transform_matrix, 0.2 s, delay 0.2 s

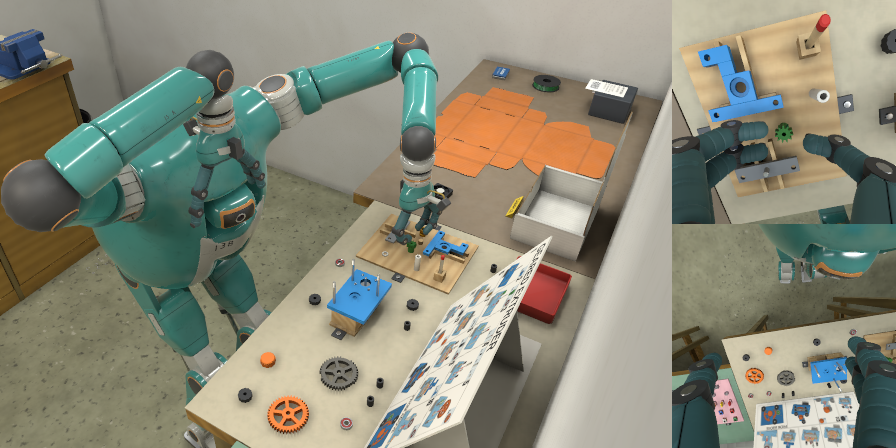R 277 -127 1147, 0 0 -100, 0 100 0, 126, tips 0 -75 146, 12 74 147, -12 74 147. L 466 241 906, 10 -2 -100, -17 -99 0, 32, tips 0 26 130, 12 -22 130, -12 -22 130. Base. Camera 937 -683 1783, -46 62 -64, 80 61 1
right matrix: -1.000 0.002 0.000 0.277 0.002 1.000 0.002 -0.127 0.000 0.002 -1.000 1.147; gripper: 0.126; thumb: 0.000 -0.075 0.146; index: 0.012 0.074 0.147; middle: -0.012 0.074 0.147
left matrix: 0.981 -0.167 0.096 0.466 -0.166 -0.986 -0.020 0.241 0.098 0.004 -0.995 0.906; gripper: 0.032; thumb: 0.000 0.026 0.130; index: 0.012 -0.022 0.130; middle: -0.012 -0.022 0.130
base: 0.000 0.000 0.000

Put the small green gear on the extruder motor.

left matrix: 0.983 -0.159 0.088 0.459 -0.158 -0.987 -0.017 0.241 0.089 0.003 -0.996 0.886; gripper: 0.030; thumb: 0.000 0.024 0.129; index: 0.012 -0.023 0.130; middle: -0.012 -0.023 0.130
